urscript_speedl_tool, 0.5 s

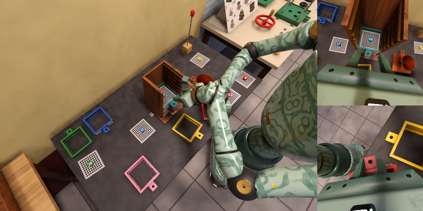R 296 836 344, 0 86 -51, -100 1 2, 31. L 91 654 402, -44 77 46, 73 1 69, 50. Base. Camera 895, -1 88 47, 100 1 0

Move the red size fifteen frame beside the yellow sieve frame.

speedl(in_tool([-0.021, 0.004, 0.038, 0.00, -0.02, 0.00]), a=5) # right
rq_move(217) # right
speedl(in_tool([0.000, 0.000, 0.000, 0.00, 0.00, 0.00]), a=5) # left
rq_move(140) # left
set_base([0.000, 0.000, 0.000])
